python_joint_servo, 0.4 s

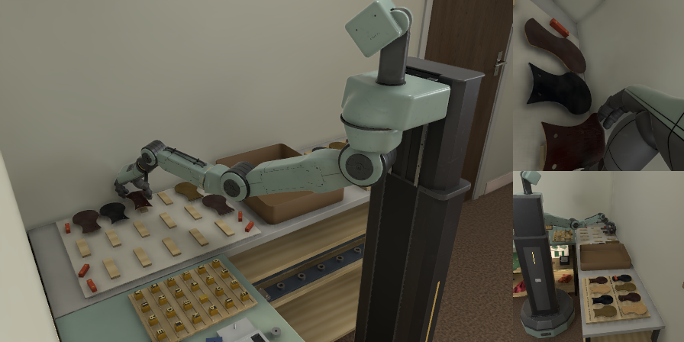R joints 63 61 39 -6 -55 -24, 449 -782 51, -24 -30 -92, 71 -70 4, 79, tips 19 7 149, 31 106 150, 8 105 150, -13 50 72. Torso joints 513. Base. Camera 827 692 879, -47 -76 -45, -85 53 -2
arm.servo_j([1.101, 1.066, 0.675, -0.113, -0.968, -0.423])
arm.gripper.move(0.079)
arm.move_thumb(0.019, 0.007, 0.149)
arm.move_index(0.031, 0.106, 0.150)
arm.move_middle(0.008, 0.105, 0.150)
arm.move_ring(-0.013, 0.050, 0.072)
torso.move(0.513)
base.move(0.000, 0.000, 0.000)

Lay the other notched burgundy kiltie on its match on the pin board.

arm.servo_j([1.092, 1.025, 0.975, -0.116, -1.235, -0.465])
arm.gripper.move(0.080)
arm.move_thumb(0.019, 0.006, 0.149)
arm.move_index(0.031, 0.105, 0.150)
arm.move_middle(0.008, 0.106, 0.150)
arm.move_ring(-0.013, 0.049, 0.077)
